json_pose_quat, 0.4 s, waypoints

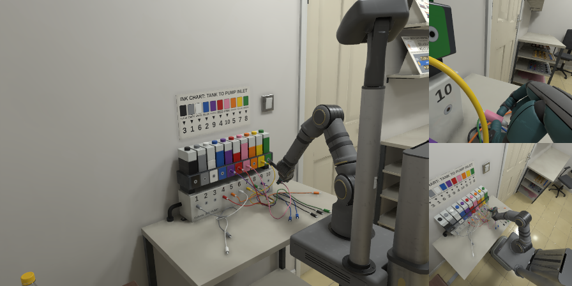R 524 -155 81, 62 -2 -78, -3 -100 0, 2, tips 15 28 91, 15 47 92, 5 38 53. Base. Camera -467 935 696, 79 -56 -26, -59 -81 -5
{"arm": {"position": [0.524, -0.155, 0.081], "rotation": [0.004, 0.944, -0.013, 0.329], "gripper": 0.002, "thumb": [0.015, 0.028, 0.091], "index": [0.015, 0.047, 0.092], "middle": [0.005, 0.038, 0.053]}, "base": [0.000, 0.000, 0.000]}

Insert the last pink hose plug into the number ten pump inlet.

{"arm": {"position": [0.565, -0.150, 0.062], "rotation": [0.000, 0.943, -0.007, 0.333], "gripper": 0.000, "thumb": [0.018, 0.049, 0.077], "index": [0.020, 0.027, 0.075], "middle": [0.005, 0.037, 0.053]}}
